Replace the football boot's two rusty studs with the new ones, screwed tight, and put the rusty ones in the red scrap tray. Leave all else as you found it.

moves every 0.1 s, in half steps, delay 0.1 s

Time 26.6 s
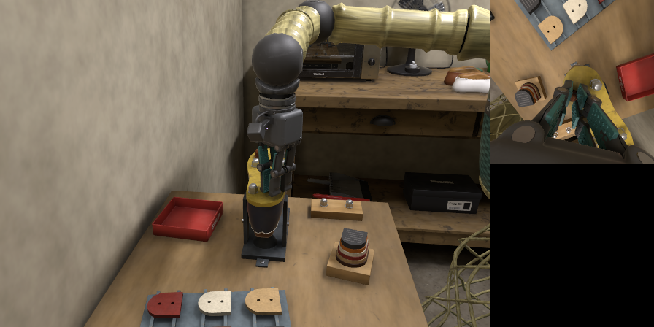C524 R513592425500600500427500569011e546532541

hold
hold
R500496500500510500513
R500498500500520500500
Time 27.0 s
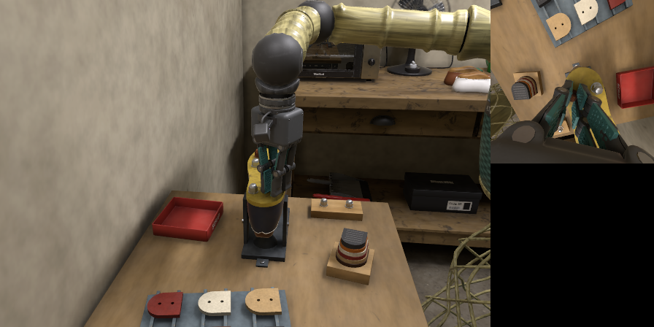C524 R513592425500600500426500567011e546532541

R502500498500530500500
R502504498502544500500
R500502500502570500500e500500500
R500500500500592500500
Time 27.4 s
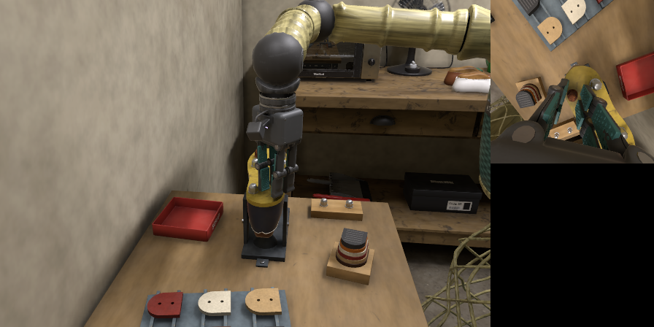C524 R513592425500600500448500585024e546531541

R502500500500600500500
R502500500500600500500
R500500500500602500500e502496504
R500498500500600500500
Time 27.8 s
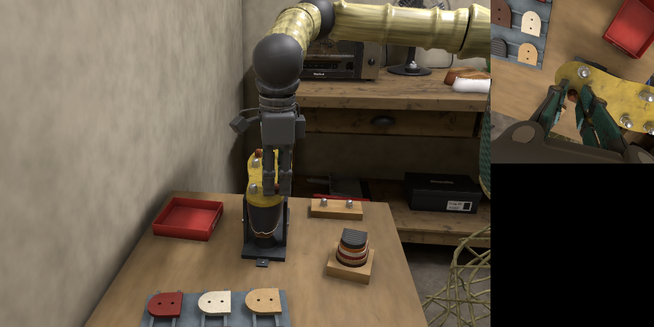C524 R513592425500600500529500596024e546530541

R500498500500600500500
R500498498500600500500e500492498
R500500498500602500500
R500502500500600500500
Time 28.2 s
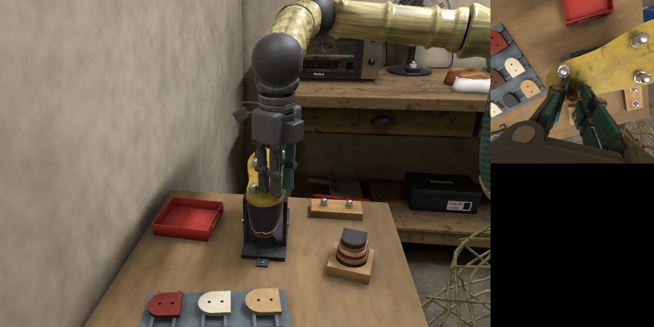C524 R513592425500600500581500558024e546528541

R500500500500600500500e502496504
R502498500500600500500
R500498500500600500500
R500500500500602502500
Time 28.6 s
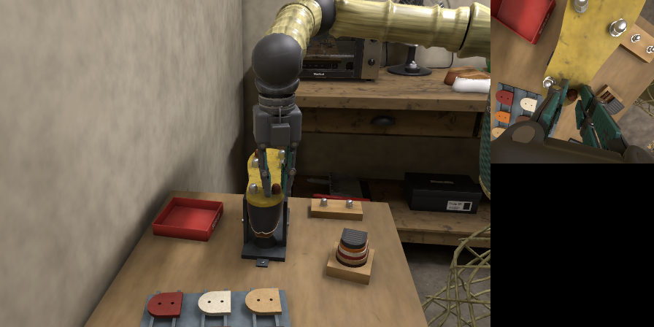C524 R513592425500600500599500487024e546526541

R500500500500604502500e500492498
R500500500500604500500
R500500500500604500500
R500498500500606500500
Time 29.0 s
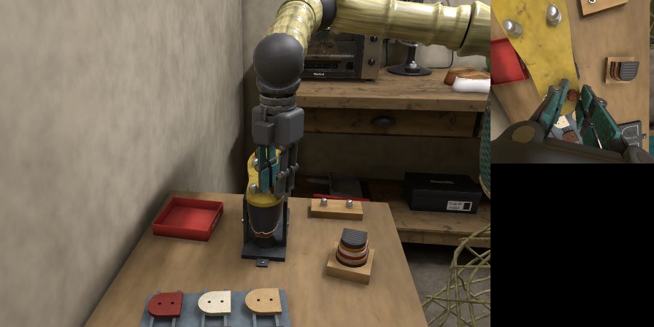C524 R513593425499600500554500416024e547523540

R502498500500606500500e501486494
R500498500500606500500
R500500500500606500500
R500500500500606500500e501486494
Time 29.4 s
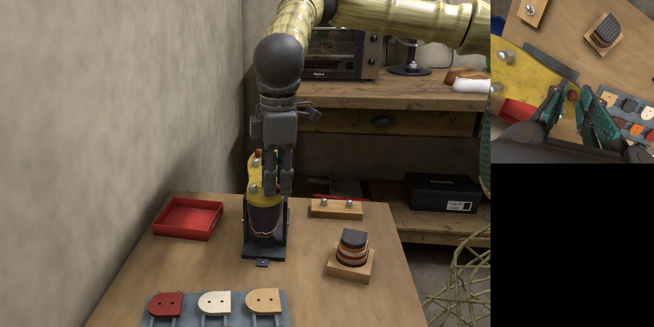C524 R513592425500600500478500402024e547519540

R502500498500604500500
R500500500500604500500
R500498500500598500500e502482496
R500498500500582500500
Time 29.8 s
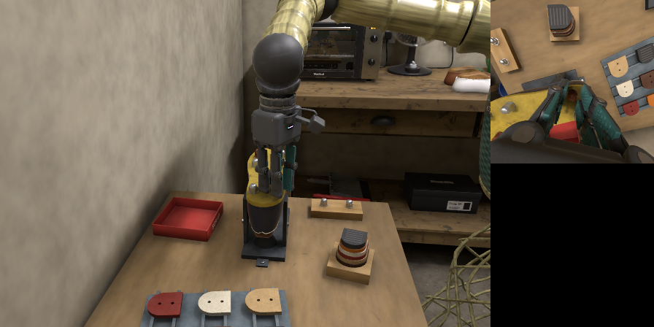C524 R513592425500600500421500438024e547516539

R500498500500560500500
R500500500500530500500
hold
hold
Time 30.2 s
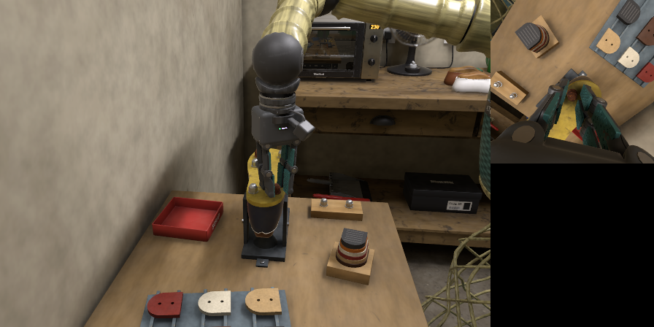C524 R513592425500600500405500470024e548514539

R500500500500500500476
hold
hold
hold
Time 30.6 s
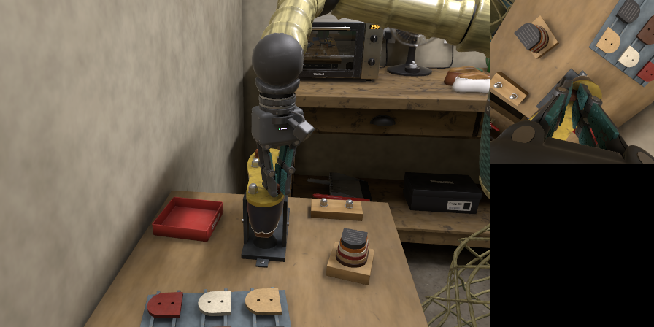C524 R513592425500600500405500470011e548514539

R500500500500498500500
R500498500500478500500
R500498500500452500500e498514502
R500498500500426500500
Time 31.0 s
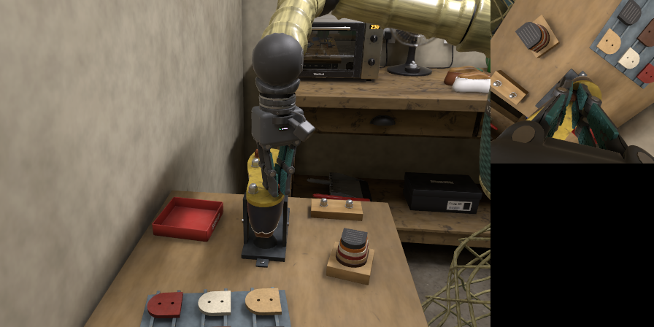C524 R513592425500600500411500454011e548515539

R500498500500406500500
R500496500500396500500e498518504
R500496500500394500500
R500496500500394500500
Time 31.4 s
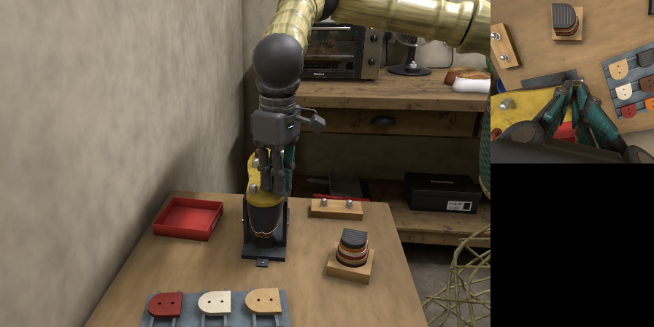C524 R513592425500600500465500406011e547519540

R500494500500394500500e498516502
R500494500500396500500
R500494500500394500500
R500494500500394500500e498516502
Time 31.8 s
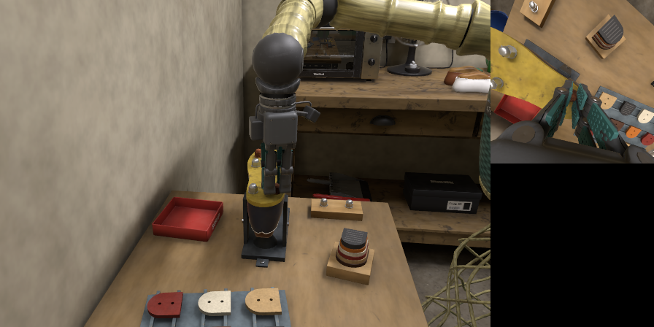C524 R513592425500600500542500409011e547522540

R500494500500396500500
R500494500500398500500
R500494500500398500500
R500494500500400500500e498510498
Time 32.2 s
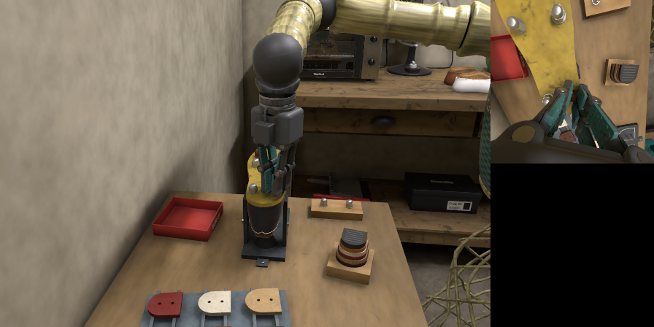C524 R513592425500600500593500463011e546525541

R500494500500398500500
R500494500500400500500
R500494500500398500500e498512498
R500494500500398500500
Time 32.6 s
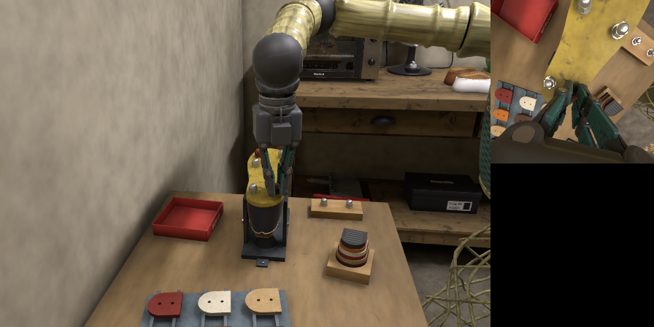C524 R513592425500600500596500528011e546528541

R500494500500400500500
R500494500500400500500
R500494498500400500500e498512498
R500494500500400500500
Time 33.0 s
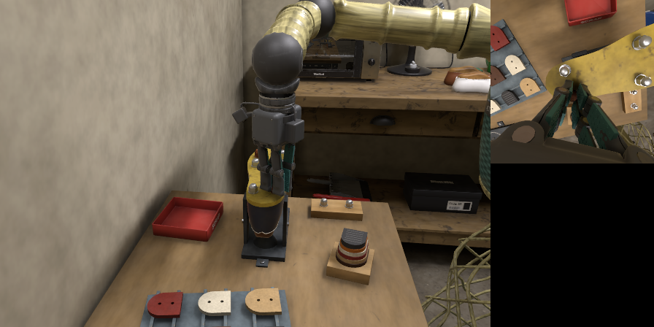C524 R513592425500600500543500590011e546530541

R500494500500398500500
R500494500500398500500
R500494500500396500500e498506496
R500494500500398500500
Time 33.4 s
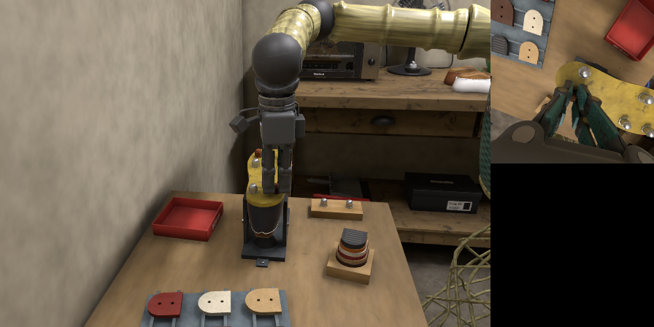C524 R513592425500600500478500598011e546531541

R500494500500414500500
R500494500500430500500
R500494500500460500500
hold
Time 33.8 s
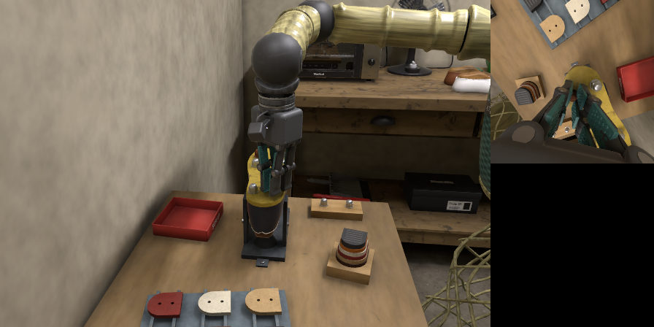C524 R513592425501600500427500569011e546532541

hold
R500496500500508500513
R500498500500518500500e500502500
R502502498500530500500
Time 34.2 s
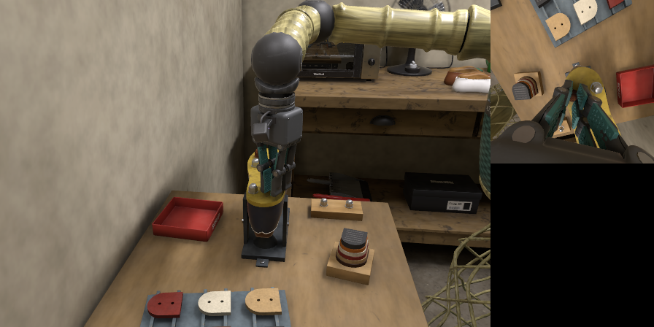C524 R513592425500600500429500570024e546532541

R502504498500544500500
R502500498500570500500e500498500
R502500500502592500500
R500500500502602500500e500498500
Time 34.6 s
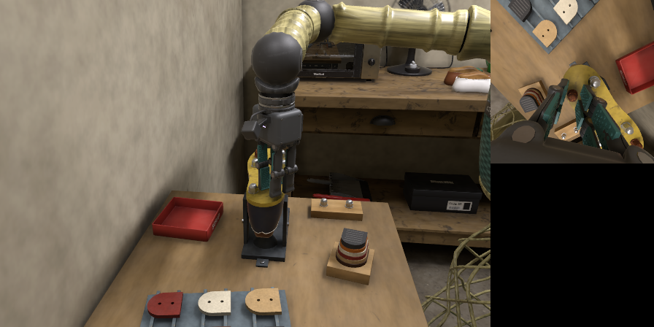C524 R513592425501600500473500596024e546531541

R500500500500602500500
R500500500500602500500
R500500500500600500500
R500500500500600500500e500490498
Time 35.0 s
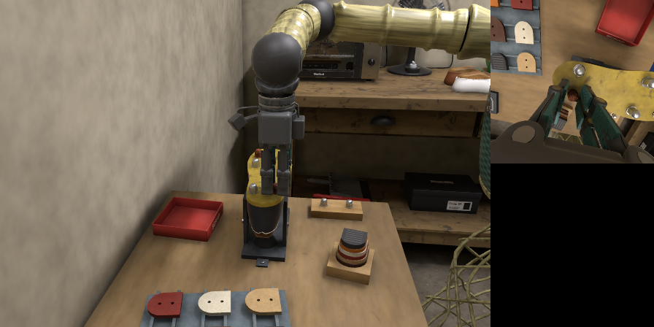C524 R513592425501600500546500589024e546530541

R500498500500600500500e500498500
R500498500500602500500
R500500500500602502500
R500500500500602502500
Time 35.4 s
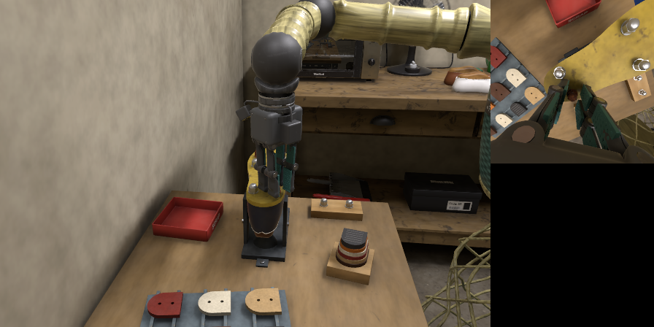C524 R513592425500600499591500542024e546528541

R502500500500602500500e500494498
R500498500500600498500
R500498500500602500500
R500498500500602500500e500486496
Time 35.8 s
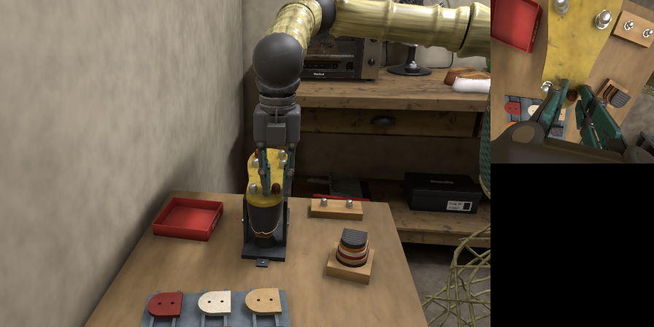C524 R513592425500600500595500468024e546525541

R502500498500604500500
R500500500500604500500e500488496
R500500500502604500500
R500500500500604500500e500490496
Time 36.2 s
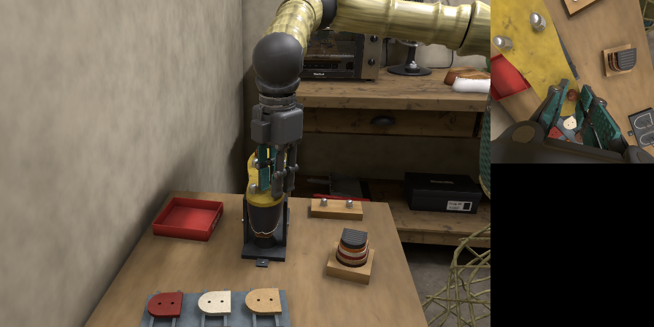C524 R513592425500600500545500411024e547522540

R500498498500604500500
R500500500500606500500e502488500
R500500500500606500500
R502500500502606500500
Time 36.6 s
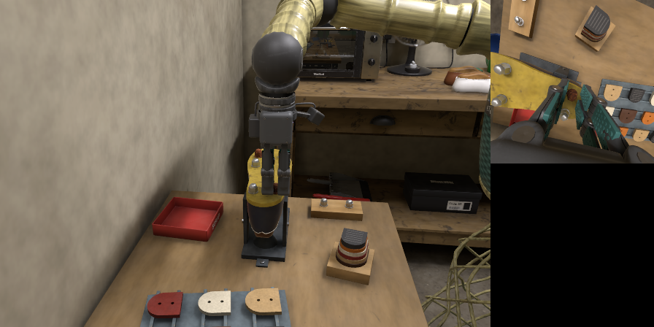C524 R513592425500600500469500405024e547520540

R502498500502604500500e502484498
R500498498500598502500
R500500500500582500500
R500500500500560500500
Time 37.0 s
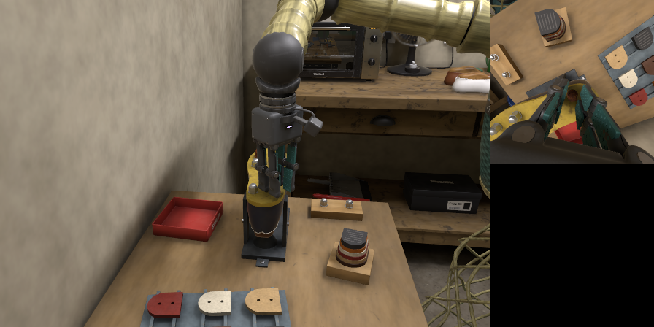C524 R513592425500600500413500451024e547516539

R500500498500530500500
hold
hold
R500500500500500500476
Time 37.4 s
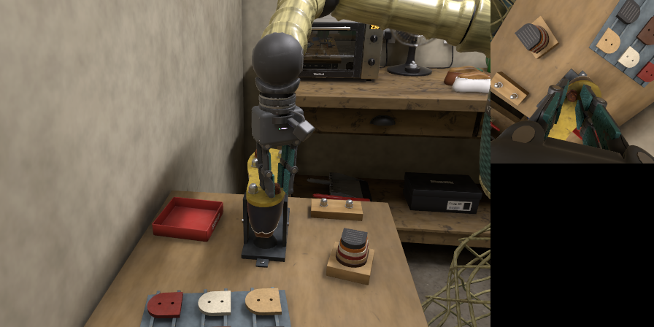C524 R513592425500600500405500470024e547515539

hold
hold
hold
R500498500500498500500
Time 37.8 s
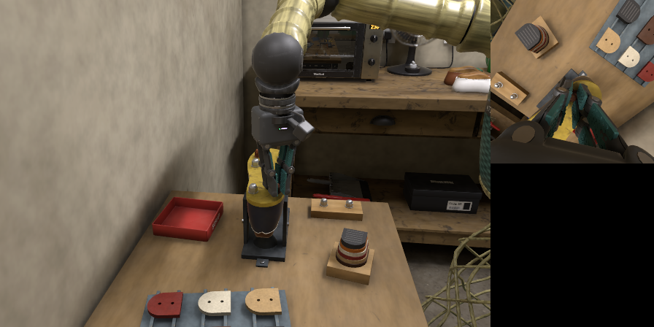C524 R513592425500600500405500470011e547515539

R500498500500478500500
R500498500500454500500e498514502
R500498500500428500500
R500496500500408500500
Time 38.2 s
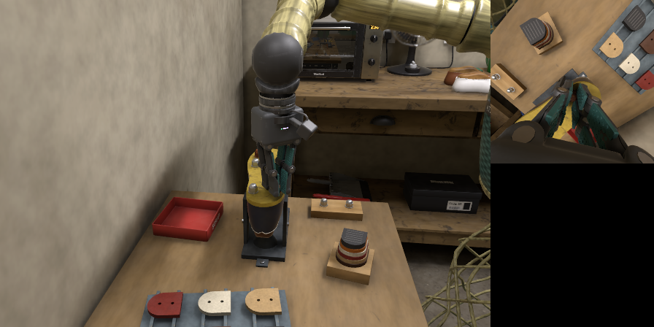C524 R513592425500600500414500449011e547517539

R500496500500398500500
R500496500500396500500e498518504
R500494500500396500500
R500494500500398500500
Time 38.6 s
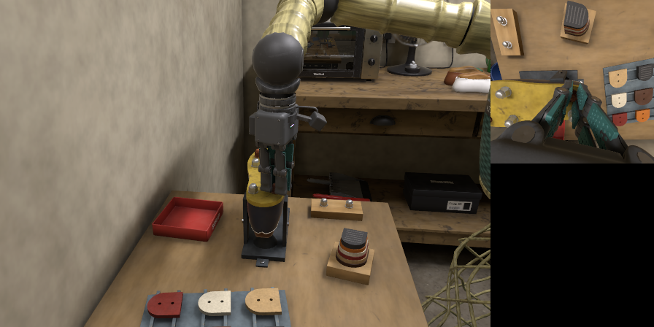C524 R513592425500600500472500404011e547520540

R500494500500396500500e499516506
R500494500500396500500
R500492500500398500500
R500492500500398500500
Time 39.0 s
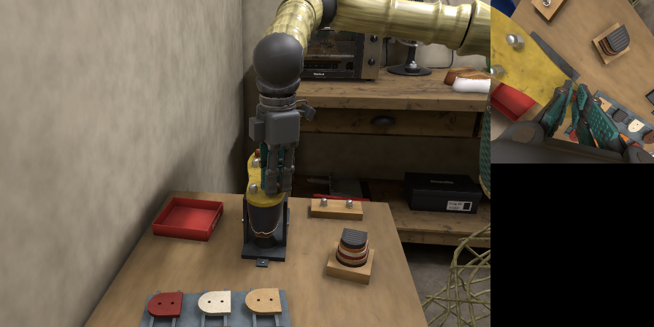C524 R513592425499600500555500417011e546523540

R500492500500396500500e500512504
R500492500500396500500e498516500
R500492500500398500500e498516500
R500492500500396500500
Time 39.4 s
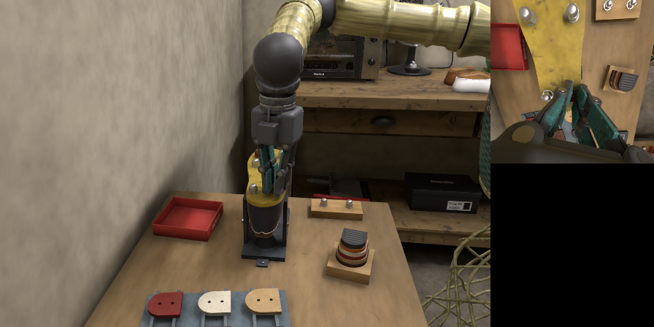C524 R513592425500600500598500479011e546527541

R500492500500396500500
R500492500500396500500
R500492500500396500500
R500492500500398500500e498512498
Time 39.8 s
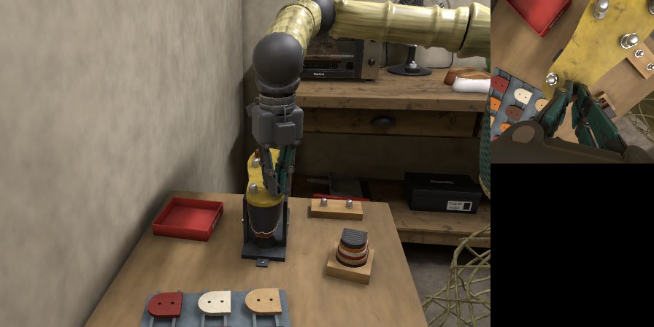C524 R513592425500600500585500553011e546528541

R500492500500396500500
R500494500500398500500
R500492498500398500500
R500492498500396500500e498506496
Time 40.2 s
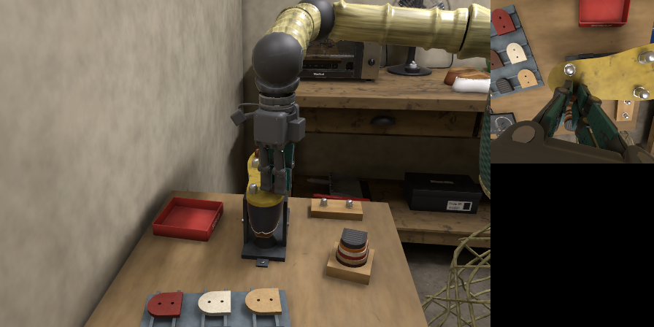C524 R513592425500600500533500594011e546530541

R500492500500396500500e498508496
R500494500500398500500e498506496
R500494500500408500500
R500494500500424500500
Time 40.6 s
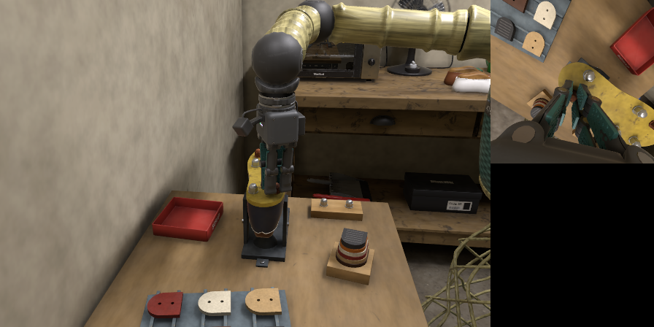C524 R513592425500600500453500588011e546532541

R502498498500450500500
R502502498500478500500
hold
hold
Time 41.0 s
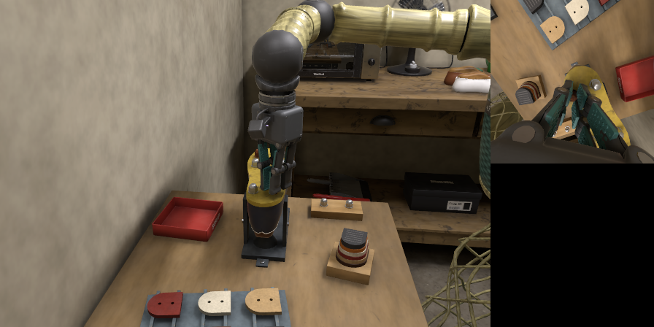C524 R513591425500600500434500575011e546532541

R498478502
R489458505497504506500e505486513
R466456518490510519500
R440470533484516532500
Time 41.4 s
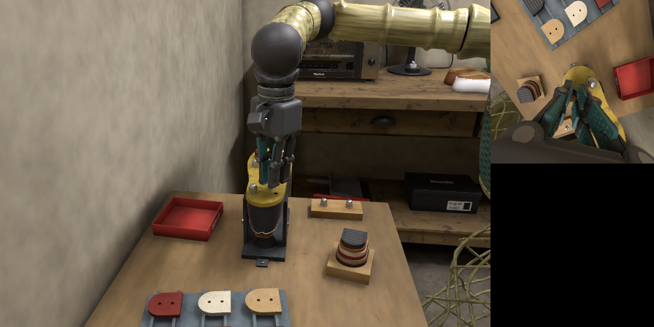C524 R510585426494600497437498577011e547529544

R416486545479522540500
R406504549479524540500e524516569
R401514551482526530500e520530557
R401516553486526520500e514528538
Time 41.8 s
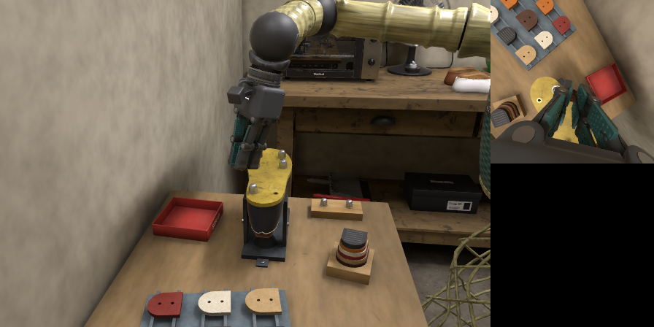C524 R490584437467594487452495587011e551531557

R401516555490526513500e508522521
R401520553493526507500
R405528551491526505500
R414544548492524503500
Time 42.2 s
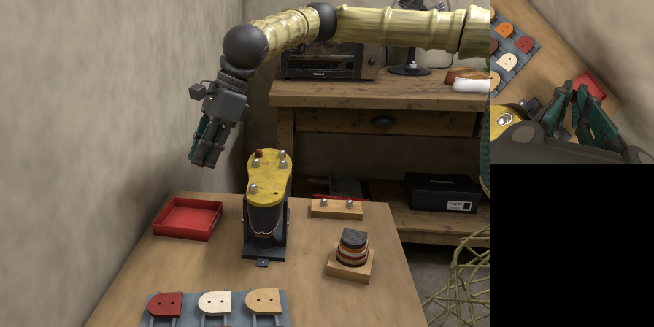C524 R472587447460591488467498594011e552536560

R440572535496516504500
R463594520498510502500e498556496
R485598506e499562494
R496586502e500548496
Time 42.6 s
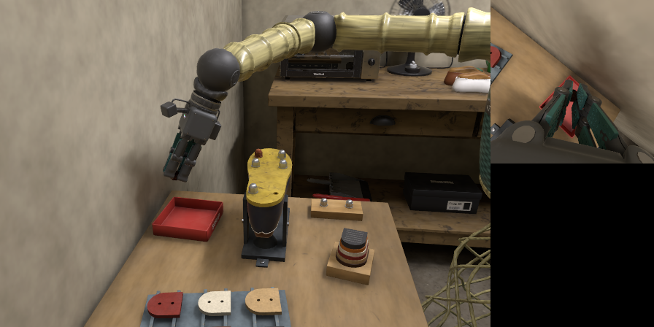C524 R460606453458590489478501597011e552546559

R502566500500500502500e500534496
R502552498e500530496
R502528498
R502510500
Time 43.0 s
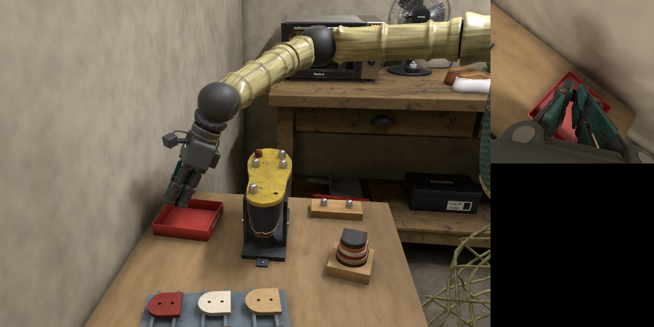C524 R460617453457590489478501597011e552552559

hold
hold
R498514500
R498528500
